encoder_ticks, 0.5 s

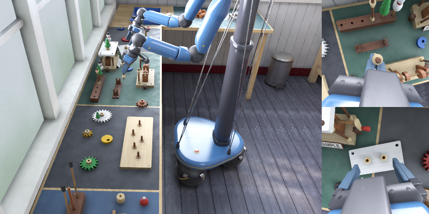R joints 20 17 80 16 -76 -38, 605 -348 905, 42 13 -90, 29 -96 0, 94. L joints 3 11 100 10 -88 -24, 581 201 966, 39 -16 -91, -38 -92 0, 8. Torso joints 776. Base. Camera 398 1642 1774, -2 -80 -59, -100 0 3
2280,2239,2960,2228,1182,1614,94,2081,2169,3186,2166,1051,1779,8,776,0,0,2048

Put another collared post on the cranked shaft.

2280,2239,2960,2228,1182,1614,94,2095,1985,3401,2253,977,1591,0,776,0,0,2048
